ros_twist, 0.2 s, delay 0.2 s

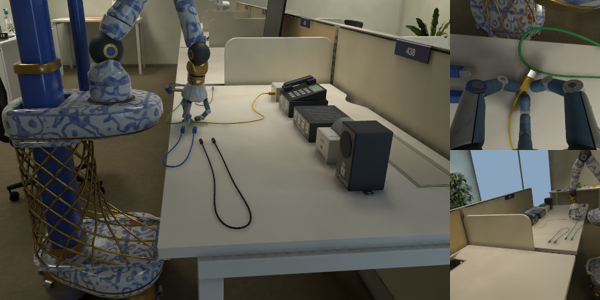R 334 8 760, -12 19 -98, 44 89 12, 19, tips 0 -18 133, 15 9 133, -14 9 133. Base. Camera 330 -1369 1195, 8 92 -37, 100 -9 0

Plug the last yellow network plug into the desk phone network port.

twist: {linear: {x: 0.002, y: 0.009, z: -0.005}, angular: {x: 0.36, y: 0.40, z: 0.55}}
gripper: {position: 0.018}
thumb: {thumb_x: 0.000, thumb_y: 0.000, thumb_z: 0.000}
index: {index_x: 0.000, index_y: 0.000, index_z: 0.000}
middle: {middle_x: 0.000, middle_y: 0.000, middle_z: 0.000}
cmd_vel: {linear: {x: 0.000, y: 0.000}, angular: {z: 0.00}}
